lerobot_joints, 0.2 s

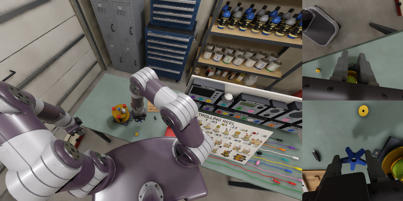R joints -30 42 34 93 0 10 -148, 370 -8 98, 1 1 -100, 3 100 1, 53. L joints 32 2 45 109 0 23 -92, 304 341 241, 0 0 -100, 87 50 0, 22. Torso joints 897. Base. Camera 10 -14 899, 53 -12 -84, -22 -98 0
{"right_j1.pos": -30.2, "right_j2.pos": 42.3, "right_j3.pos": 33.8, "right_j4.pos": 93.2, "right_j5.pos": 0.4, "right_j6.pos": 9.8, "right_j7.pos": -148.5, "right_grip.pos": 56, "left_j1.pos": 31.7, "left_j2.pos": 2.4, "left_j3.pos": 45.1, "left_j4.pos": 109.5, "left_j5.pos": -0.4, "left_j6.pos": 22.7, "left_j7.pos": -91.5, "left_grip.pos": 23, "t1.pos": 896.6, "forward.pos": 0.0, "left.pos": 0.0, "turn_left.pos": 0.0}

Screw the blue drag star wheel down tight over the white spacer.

{"right_j1.pos": -32.4, "right_j2.pos": 37.5, "right_j3.pos": 28.6, "right_j4.pos": 92.6, "right_j5.pos": 0.3, "right_j6.pos": 20.4, "right_j7.pos": -152.7, "right_grip.pos": 45, "left_j1.pos": 31.7, "left_j2.pos": 2.3, "left_j3.pos": 45.1, "left_j4.pos": 109.5, "left_j5.pos": -0.4, "left_j6.pos": 22.7, "left_j7.pos": -91.5, "left_grip.pos": 23, "t1.pos": 896.2, "forward.pos": 0.0, "left.pos": 0.0, "turn_left.pos": 0.0}
